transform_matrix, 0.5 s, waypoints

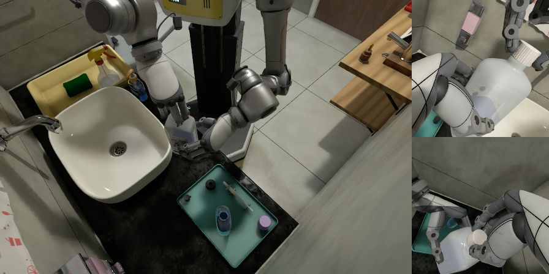R 534 130 372, 0 1 -100, 70 71 0, 20, tips 16 32 134, 27 68 135, 8 69 135, -11 47 60. L 535 137 262, 8 -88 -47, -100 -9 0, 51, tips 13 -15 134, 24 -82 136, 6 -83 136, -12 -83 131. Base. Camera 844 350 856, -47 -22 -85, -36 93 -4
right matrix: -0.712 0.702 -0.004 0.534 0.702 0.712 0.008 0.130 0.009 0.003 -1.000 0.372; gripper: 0.020; thumb: 0.016 0.032 0.134; index: 0.027 0.068 0.135; middle: 0.008 0.069 0.135; ring: -0.011 0.047 0.060
left matrix: 0.044 -0.996 0.079 0.535 -0.464 -0.090 -0.881 0.137 0.885 0.002 -0.466 0.262; gripper: 0.051; thumb: 0.013 -0.015 0.134; index: 0.024 -0.082 0.136; middle: 0.006 -0.083 0.136; ring: -0.012 -0.083 0.131
base: 0.000 0.000 0.000

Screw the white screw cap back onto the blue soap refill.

right matrix: 0.221 0.975 -0.001 0.534 0.975 -0.221 -0.001 0.131 -0.001 -0.001 -1.000 0.368; gripper: 0.005; thumb: 0.017 0.068 0.120; index: 0.023 0.050 0.128; middle: 0.006 0.053 0.128; ring: -0.011 0.046 0.060
left matrix: 0.042 -0.996 0.082 0.534 -0.463 -0.092 -0.882 0.139 0.885 -0.001 -0.465 0.265; gripper: 0.036; thumb: 0.017 -0.057 0.122; index: 0.023 -0.059 0.130; middle: 0.006 -0.069 0.133; ring: -0.011 -0.078 0.131
